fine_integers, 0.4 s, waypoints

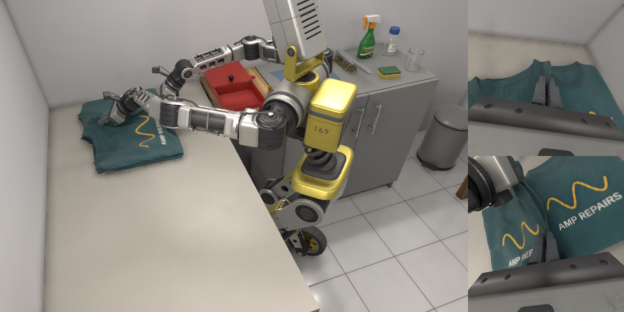R 623 56 875, 48 49 -73, 58 -80 -15, 5. L 752 217 875, 76 31 -57, 45 -89 11, 5. Base. Camera -251 988 1748, 35 -65 -68, -88 -47 -1
62307,5631,87462,-25235,-7443,-9156,466,75178,21699,87510,-25907,-7002,-13993,500,0,0,0

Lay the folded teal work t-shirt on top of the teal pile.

63844,4170,86501,-25663,-7216,-9710,0,76702,20385,86669,-25957,-7127,-15014,0,-3,0,0
